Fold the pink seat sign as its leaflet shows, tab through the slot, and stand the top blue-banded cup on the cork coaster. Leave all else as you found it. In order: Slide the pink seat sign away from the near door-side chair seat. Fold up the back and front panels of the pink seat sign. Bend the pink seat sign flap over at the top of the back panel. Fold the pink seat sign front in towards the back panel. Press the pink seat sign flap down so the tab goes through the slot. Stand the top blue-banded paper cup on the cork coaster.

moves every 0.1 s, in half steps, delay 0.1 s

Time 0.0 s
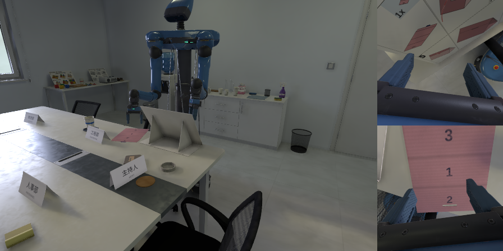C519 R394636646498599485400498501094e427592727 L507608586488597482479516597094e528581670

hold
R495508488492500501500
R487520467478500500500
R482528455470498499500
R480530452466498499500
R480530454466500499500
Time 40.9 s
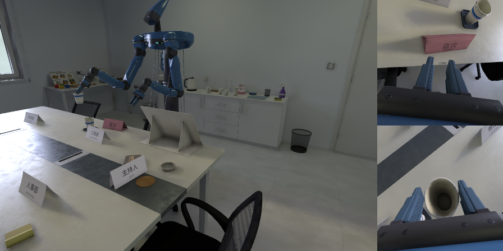C519 R264582694438572469456500590065e348577766 L380607687444576468431478569026e478591742

B500502500
B500505500
B499509501
B499512502
B499515502
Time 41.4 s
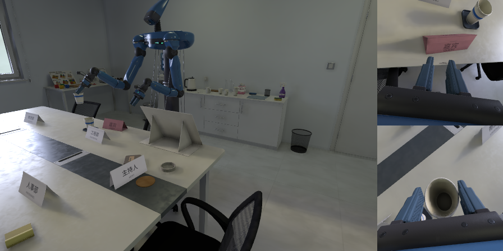C519 R265582694438572469456500590064e349577764 L381607686444577468431478569026e480591741

B499519502
B499522502
B499525503
B498528504
B498532504
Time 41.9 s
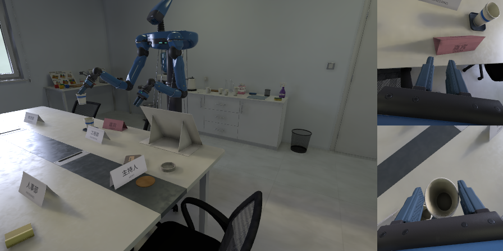C519 R274582686438572469455500589064e358577757 L390607679444576468430478568026e489591735

B498535504
R502498500 B498537504
B497540504
B497543505
B497545505
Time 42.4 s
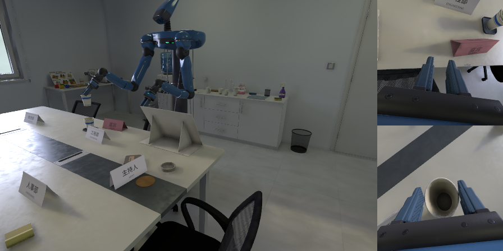C519 R290582673438572468454500589064e374577744 L407607667445576467429478567026e505591724

B497547506
B497550506
B497553506
B497555506
B496556507
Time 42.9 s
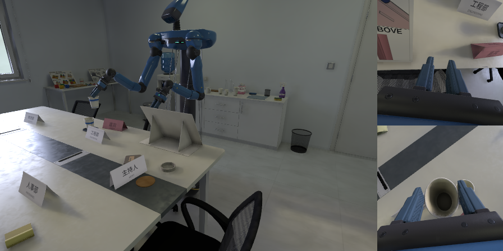C519 R316582652439572466452500587064e397577727 L433607650446577466428478566026e528591709

B496558507
B496559507
B496560507
B496562507
B496563507
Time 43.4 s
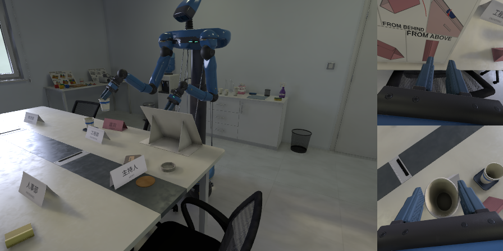C519 R346582630440572465449500586064e424577707 L462607630446576464426478564026e556591693

B496563507
B496564508
B496565508
B496565507
B495565507
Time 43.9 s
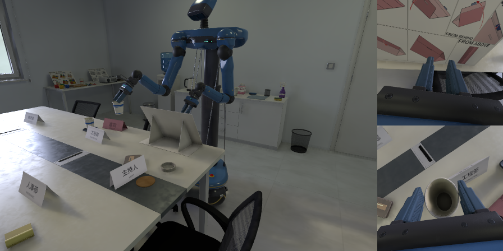C519 R378582606441572463447500585064e455577685 L495607610448576463424478562026e587591676

B495564508
B496564508
B496564507
B496563507
B496562507
